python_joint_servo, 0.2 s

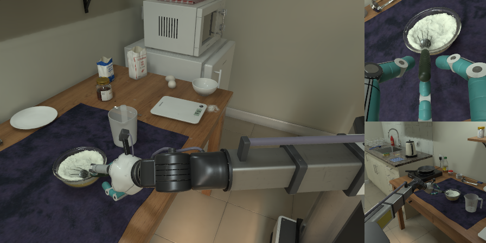R joints 60 107 107 -45 -49 -163, 344 -771 116, -14 -83 -53, -57 51 -65, 35, tips 0 -25 146, 22 13 146, -23 13 146. Torso joints 528. Camera 695 -427 598, -77 -31 -56, -40 92 5
arm.servo_j([1.047, 0.107, 0.107, -0.787, -0.857, -2.846])
arm.gripper.move(0.035)
arm.move_thumb(0.000, -0.025, 0.146)
arm.move_index(0.022, 0.013, 0.146)
arm.move_middle(-0.023, 0.013, 0.146)
torso.move(0.528)

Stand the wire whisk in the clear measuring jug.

arm.servo_j([1.060, 0.113, 0.113, -0.743, -0.869, -2.884])
arm.move_thumb(0.000, -0.024, 0.146)
arm.move_index(0.020, 0.012, 0.146)
arm.move_middle(-0.021, 0.012, 0.146)
